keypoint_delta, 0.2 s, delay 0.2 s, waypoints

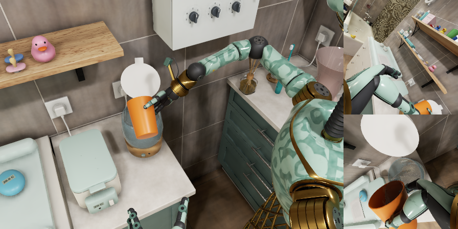R -85 625 642, -80 19 -57, -9 90 42, 69, tips 11 0 105, 18 83 106, 4 80 105. L -26 470 230, -10 3 99, 96 -26 10, 81, tips 13 10 103, 18 -89 104, 3 -89 105. Camera 872, 0 71 71, 100 0 0

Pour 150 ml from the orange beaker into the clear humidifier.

R500503502498505508502484488t503519500i500489502m500491500 L500500501500500500500500500
